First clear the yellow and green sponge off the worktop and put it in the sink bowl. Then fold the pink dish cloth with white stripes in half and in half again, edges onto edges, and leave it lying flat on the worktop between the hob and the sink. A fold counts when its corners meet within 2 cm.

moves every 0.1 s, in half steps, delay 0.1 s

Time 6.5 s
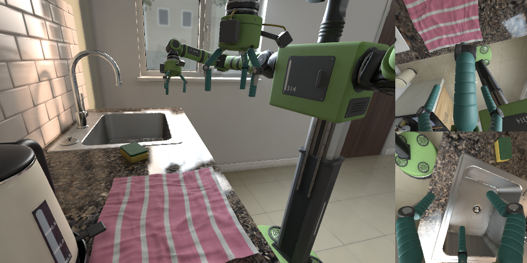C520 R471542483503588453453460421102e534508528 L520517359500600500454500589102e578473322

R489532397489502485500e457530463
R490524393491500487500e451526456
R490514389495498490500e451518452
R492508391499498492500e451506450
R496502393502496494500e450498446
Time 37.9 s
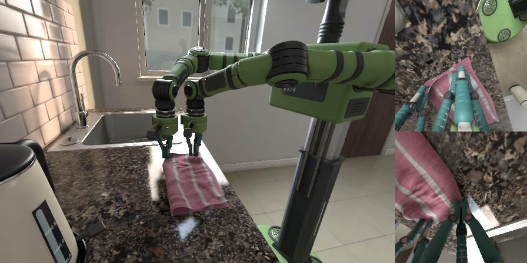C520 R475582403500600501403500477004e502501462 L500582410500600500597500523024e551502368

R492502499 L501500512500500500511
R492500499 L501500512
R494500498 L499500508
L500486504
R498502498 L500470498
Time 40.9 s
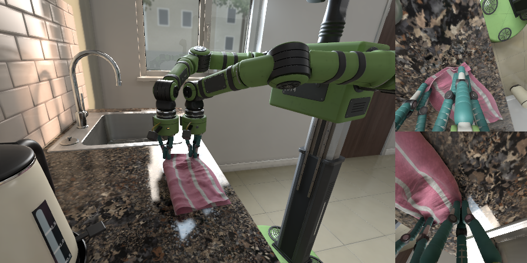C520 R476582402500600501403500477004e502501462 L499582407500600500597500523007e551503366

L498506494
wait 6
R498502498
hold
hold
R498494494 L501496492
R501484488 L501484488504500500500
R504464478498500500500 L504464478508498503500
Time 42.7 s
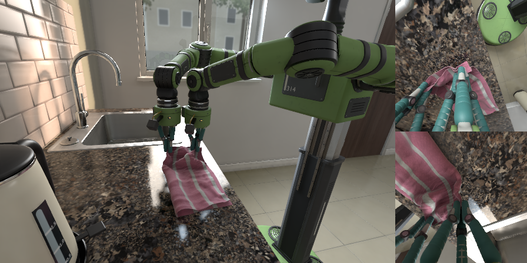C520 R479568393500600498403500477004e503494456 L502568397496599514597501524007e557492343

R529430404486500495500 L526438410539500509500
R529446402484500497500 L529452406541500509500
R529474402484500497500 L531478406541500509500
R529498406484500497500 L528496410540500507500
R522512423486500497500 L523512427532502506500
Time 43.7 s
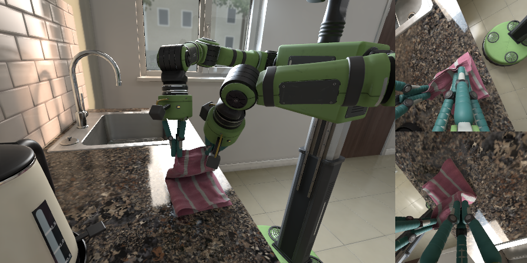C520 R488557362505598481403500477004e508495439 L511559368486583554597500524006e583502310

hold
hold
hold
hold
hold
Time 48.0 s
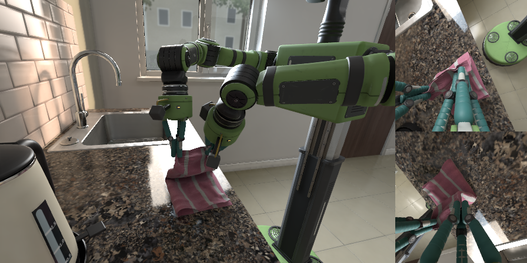C520 R488558361505598481403500476004e508496437 L511560367486583554597500524006e583502310

R511542453494494500500 L509538461500494498500
R512550447494494500500 L511546455500492498500
R512552449494494500500 L511546457500494500500
R509550459 L511546465
R508548469494498500500 L508544472
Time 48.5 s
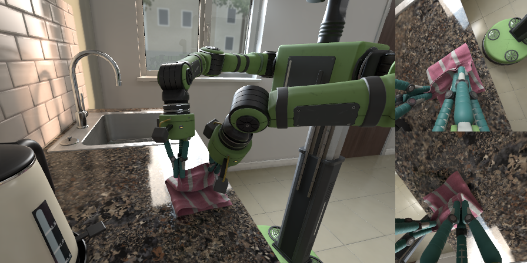C520 R491568351507597478404500472004e512502430 L513568359484583554596500528006e587506307

R506546476 L505542480
R503546480496500500500 L505540482
R503538484 L505532488
R503528488 L505524488
L502510494
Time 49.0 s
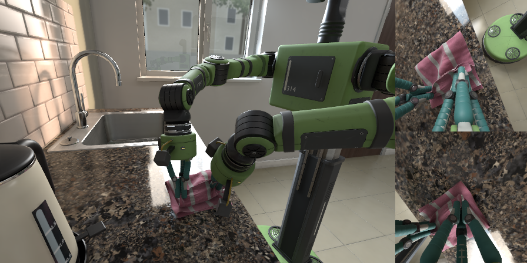C520 R492578346507597476404500471004e516510423 L514577354484583553596500528006e589511306

R500502496500500500526 L502498496500500500524
R500494498 L500490496e500486498
R500492496500500500536 L500486494498500500531e500482498
R502490494 L501486492494500498500
R503490492500500500504 L503486492490500497505
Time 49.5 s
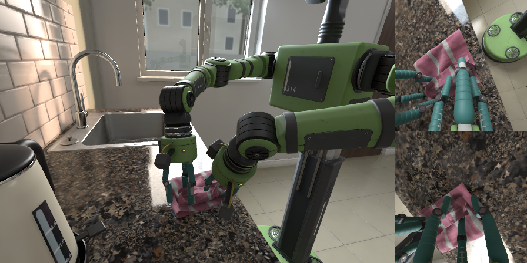C520 R492578345507597476404500471045e517510422 L515576353484584552596500528045e589509306

R505488488 L505486486482500495500
R505484484 L507486480474500492500
R505478482 L508482474469500490500
R505474482500500500492 L508482474465500489492
R503472492 L505480482461500489500
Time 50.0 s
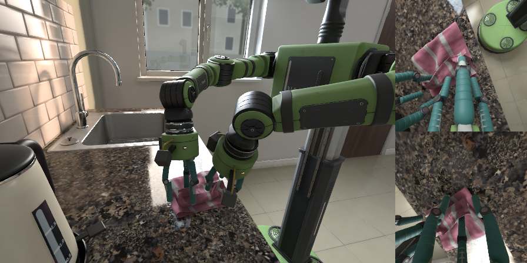C520 R493574342507597476404500471050e519510419 L516573349489592538596500528050e587503307

R500470502500500500488 L502478494461500487484
R495468512 L498476504459500487500
R493470518500500500496 L495476508461500489497
R495474516 L497482508467500492500
R497480512 L500486504474500492500
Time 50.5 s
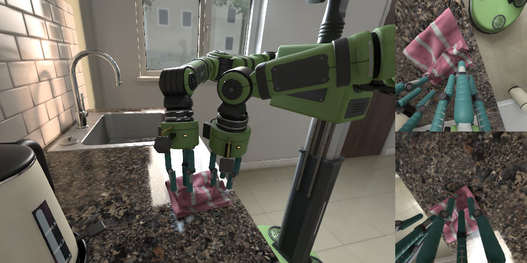C520 R493567344507597476404500471030e517505421 L516567349498600506596500528030e578490315

L500492502
L500496500494500498500
hold
hold
hold
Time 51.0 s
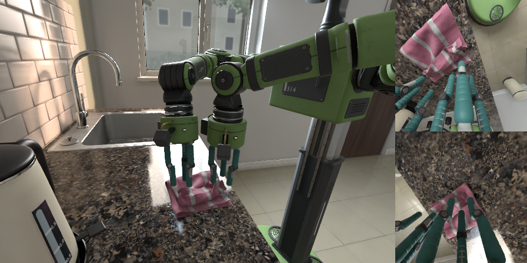C520 R492566344507597476404500471030e516504422 L516566349500600500596500528030e575489318

hold
hold
hold
R502498500
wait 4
R495508516502500502470 L496508522500500500470
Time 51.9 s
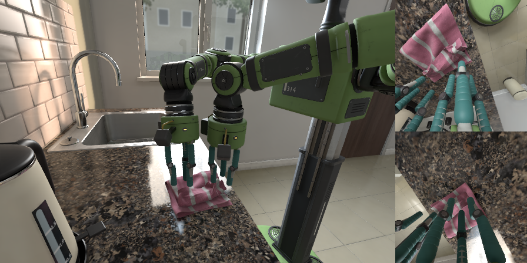C520 R493565345507597476404500471030e516504422 L516566349500600500596500528030e575489318

R492518533506500504500e482490529 L493516548e491504511
R488530557511502509500 L490528578e459512539
R485536569513502511500 L487532591e455514547
R487542567513500511500 L488538589e452516553
R488544553511500509500 L491544574
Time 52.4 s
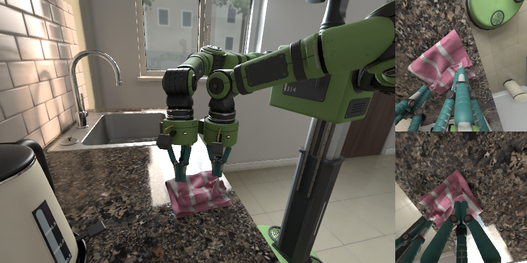C520 R491571354502598482404496472002e512502429 L515571362500600500596500528002e570490323

R496548526 L497548538
R502548498 L504548504
R510536469 L508534471
R516518451 L514516451
R518498441 L518498439
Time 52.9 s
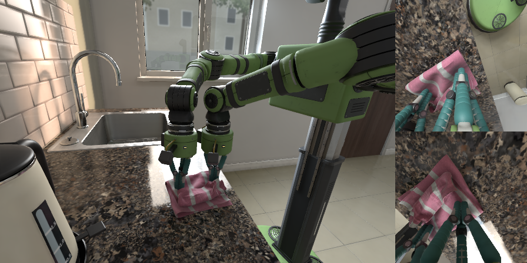C520 R491580355499599486404495472002e513506427 L515581365500600500596500528002e566496327

R518488439 L519488437
R519484437 L518486439
R518484439 L518486441
R516476447 L516474449
R511460459 L511458459
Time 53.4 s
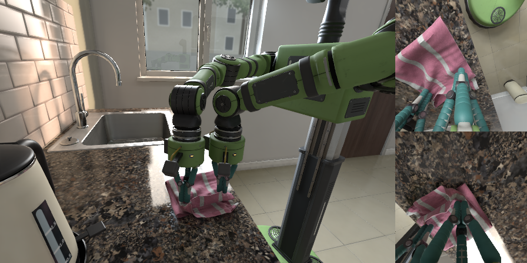C520 R495578343499599486404495472002e522509415 L519578353500600500596500528002e572494320

R506446476 L506444476
R505444490 L503444490
R500460498 L500460500
L500482502
R498496500
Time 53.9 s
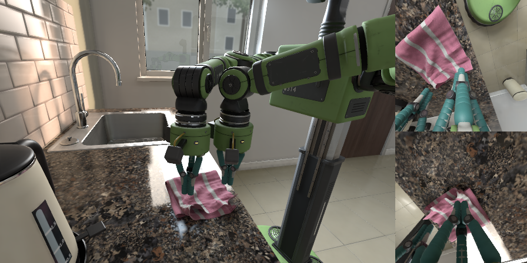C520 R496567339499599486404495472002e530506408 L520568349500600500596500528002e577489316

hold
hold
R500502500496508496500 L500502498500508500500
R502504498493516491500 L498506496500516500500
R502506496487524485500 L496510494500526500500
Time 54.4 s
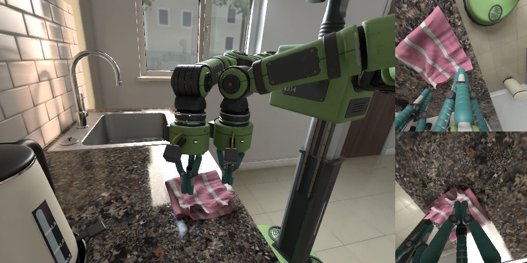C520 R496568339500599484403496476002e529506409 L520568348500600500597500524002e577489316

R502506494485530483518 L494512494500532500520
R502506494483534481500 L495512492500536500500
R503506492481534481524 L495512492500536500528
R502508494481534481500 L497514492500536500500
R503508492481534481507 L497514492500536500506
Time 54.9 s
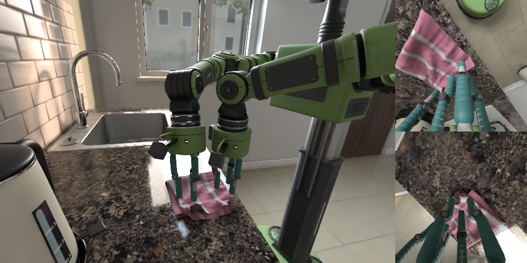C520 R496569337508595471400509500028e520507417 L519571347500600500600500498030e577492316

R503508492481532481500 L497514490500534500500
R503510492483530481500 L497516488500532500500
R503520490489520487500 L502524478500522500500
R505530488494512494500 L506530470500512500500
R505538486498504498500 L511534465
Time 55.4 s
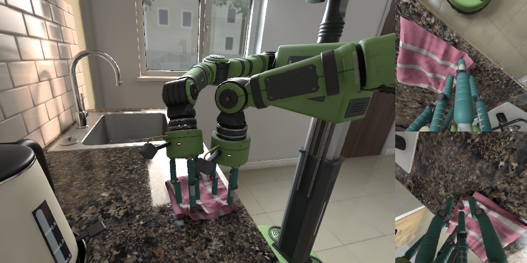C520 R497573335512590459404521518035e516510422 L519576343500600500597500477037e578495314

R505540488 L510536471
R503534490 L505532480
R500526496500500500492 L501526490500500502495e502506498
R500516500 L498514498
R498510504500500500490 L496506502500500500490
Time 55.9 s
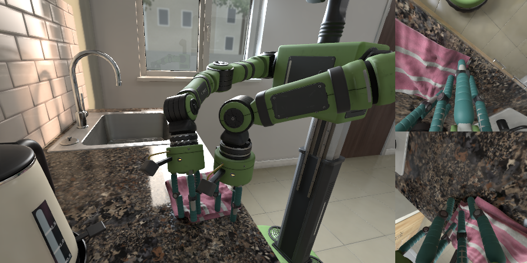C520 R498580333513590458404522519027e519515419 L520582339500600500597500477032e579498313

R498504504500500500490 L494504504
R496504504500500500490 L492504501498500500492
R498506504500500500492 L492504501
R496508506500500500495 L494504502500500500491
L494506504500500500491
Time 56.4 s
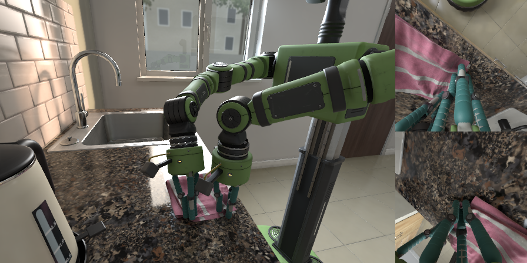C520 R498581334513590458404522518007e519515420 L518582339500600500597500477015e578498314

L494508506500500498495
R496502502 L494506506
L494506506
hold
hold
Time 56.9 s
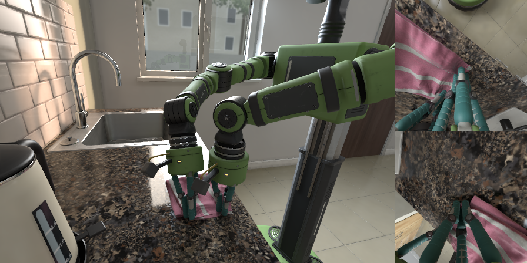C520 R497581335513590458404522518006e518515421 L517582340500600500597500477006e576498315

hold
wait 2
R496482506 L498486506
R493462510 L495464512
R491444515 L493444518
R493444516 L495442518
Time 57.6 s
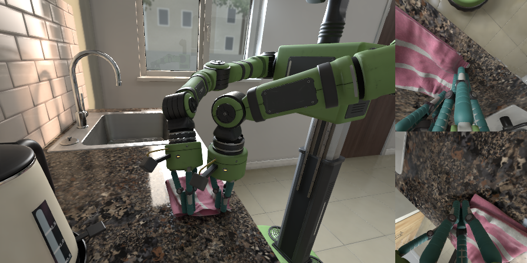C520 R496576336513590459404522518006e516512424 L516577341500600500597500477006e576496316

R495460512 L497458512
R500480504
R500496498500500500500
hold
hold
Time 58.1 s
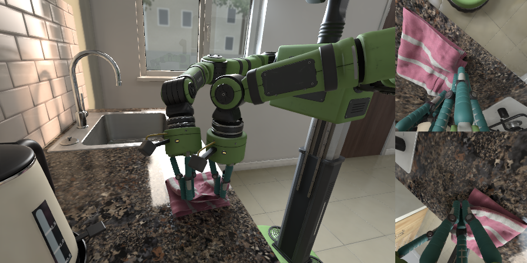C520 R496571338513590458404522519006e514509426 L515572343500600500597500477006e576493316

R500500500
R500498502 L502498502
R495490510 L497488510
R488476521 L490474521
R481460535 L483456535
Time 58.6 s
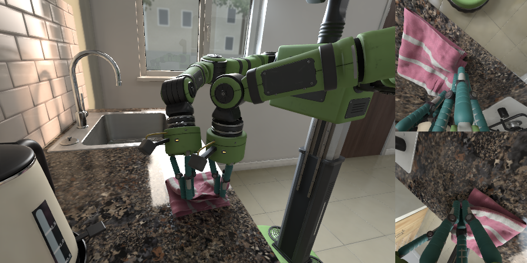C520 R495569339513590458404522518006e513508427 L515570344500600500597500477006e576492317

R479450547 L479444547
R476448554 L476442554
R474452560 L476450560
R476462556 L478460557
R478470549 L480470549
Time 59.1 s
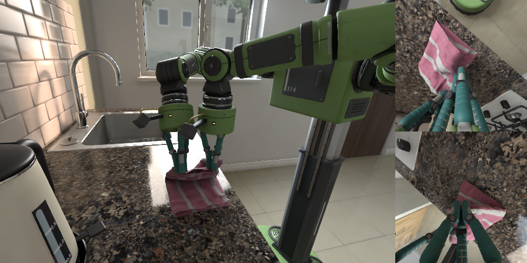C520 R490559350512590458404522518006e507501440 L510559356500600499597500477006e570487324

R488482531 L488482531
R493490516 L495492514
hold
R500500498
hold
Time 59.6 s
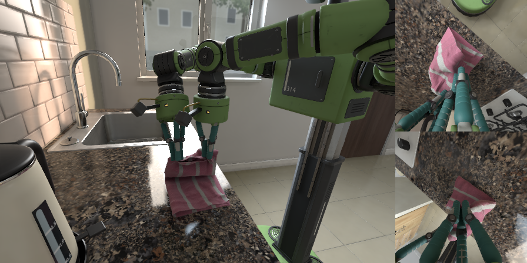C520 R489556354513590458404522518006e506500444 L508556359500600500597500477006e568486327

hold
hold
hold
R503512484 L505512486
R506522468 L510524473
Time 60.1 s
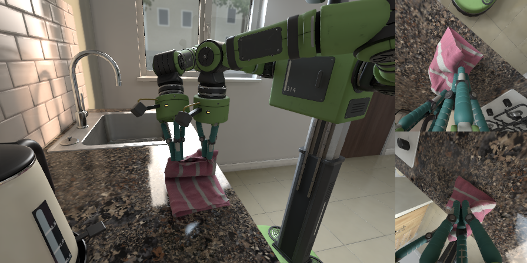C520 R489556354513590458404522518006e506500443 L508557359500600500597500477006e568486326

R512538451 L515540455
R512546445 L516550449
R512556447 L516560451
R509562457 L515564459
R506562466 L512564469
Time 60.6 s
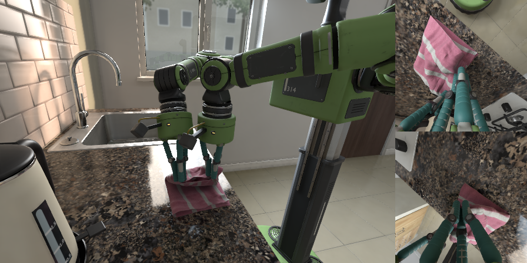C520 R492567343513590459404523518006e511507431 L511568349500600500597500477006e572492320

R506560474 L510560475
R503556480 L507558482
R501552486 L507552486
R499540492 L504542494
R498526498500500502514 L504530498500500500514
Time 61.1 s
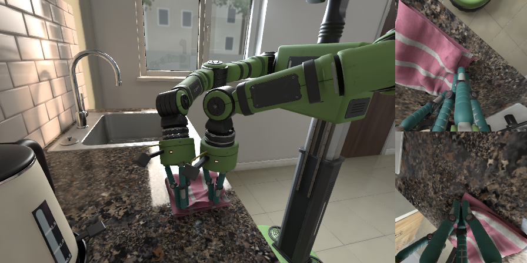C520 R493579339513590459404522518006e516515424 L512580345500600500597500477006e573498319

R496510500 L508516501e502500498
R496500498500500500518 L510504497500500500518
R496500498500500500500 L512502495
R496500496500500500504 L510502495502500500513
L509502493
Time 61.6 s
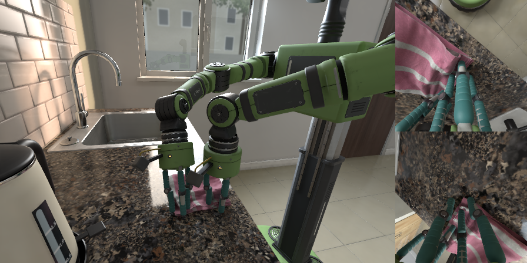C520 R492580338512590458404522518033e517515423 L515581344500600500597500477041e574498318

R496498496 L508498495500500500500
R494484500 L506486496
R492468501 L504470498
R488450503 L500452498
R488444505 L500442500
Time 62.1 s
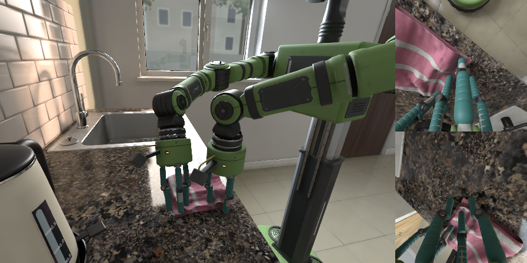C520 R490576338512590458404522518034e517514422 L516578343500600500597500477042e575497316

R488444505 L500442500
R488452503 L500452500
R492468501 L500470500
hold
hold
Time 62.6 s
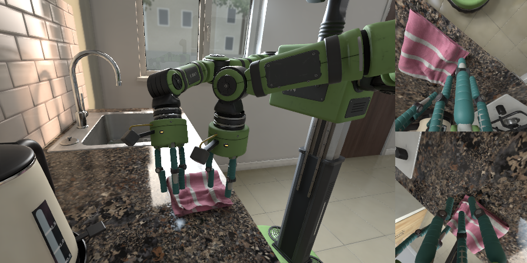C520 R488566339512590458404522518034e516508423 L516568343500600500597500477042e577491316

hold
R512510501502500500466 L504500496500496500503
R526522500504500500500 L509500491500490500510
R542534501508500503500 L520502479500480500500
R550542500510500503500 L526502470500472500509
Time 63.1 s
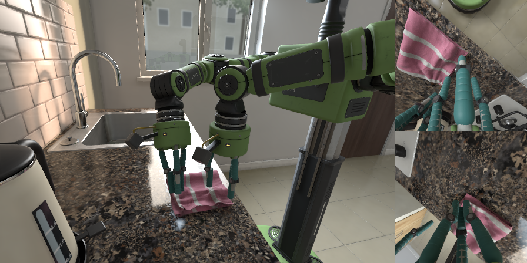C520 R492569339512591460404521519002e515509424 L517568342500600500598500482052e579491314

R548546501508500503500 L535502464500466500500
R536548501506500500500 L537500461500464500508
R514542499504500500500 L537502461500464500500
R496534498 L535502462500464500507
R480522493 L535502464500464500500
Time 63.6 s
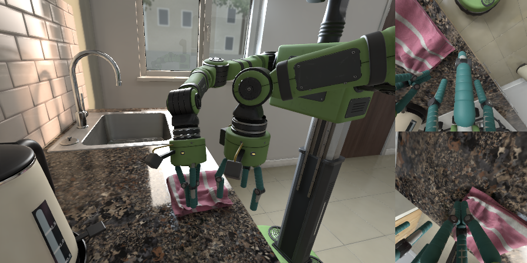C520 R498579339511593464404519520002e516512423 L525568334500600500600500509077e587490308

R472514492 L533502464500466500503
R474512492 L526500472500474498500e527490488
R482514495 L520500479500482498500
R492514497
R494510500 L504502496500496500500
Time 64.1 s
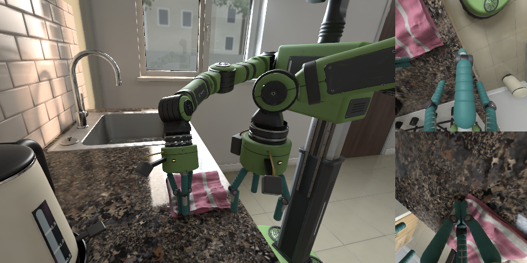C520 R494581337511593464404519520002e521515417 L531568328500600500596500528080e593489305

R496494502
R496474502 L496502498
R494448504
R495428508500500500540
R497420516500500500540
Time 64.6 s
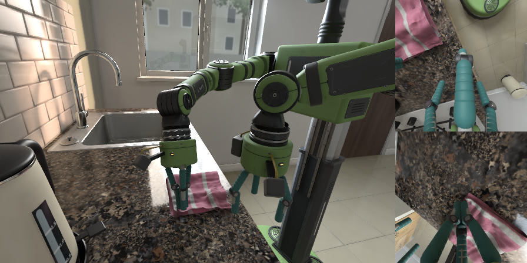C520 R493576337511593465404519520002e520513419 L531569328500600500596500528080e593489305

R496422522500500500540
R493434520500500500540e478452529 Le500500500
R493448516500500500540
R495470510500500500540
R500486504500500500540
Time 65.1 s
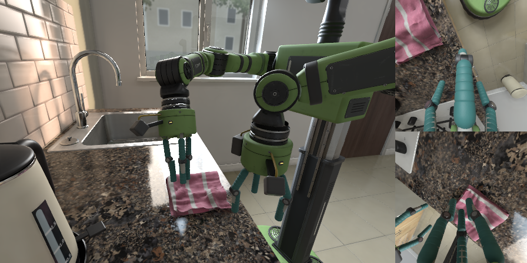C520 R492560342510593464404518520045e514501426 L531568328500600500596500528080e593489305

R502498500500500498525
hold
hold
hold
R500500500
hold
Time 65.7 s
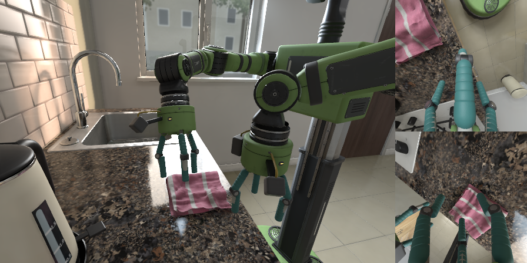C520 R492560342511593464404519520070e514501426 L531568328500600500596500528080e593489305

hold
L500502500506494500500
L502506500512488501500
L504510500520480503500
L504512502526474504500
L504512502530470504500
L504512502530470504500
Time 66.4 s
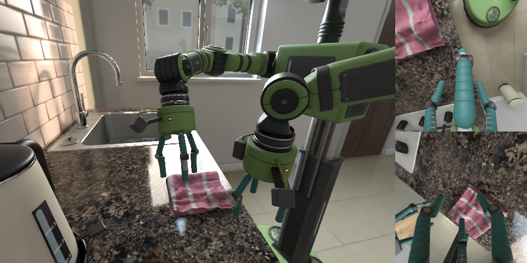C520 R492560342511593464404519520070e514501426 L531570328497599512592497540080e598493303

L504512502530470504500
L504512502530470504500
L504512502532468504500
L504512502532468506500
L504512500532468506500
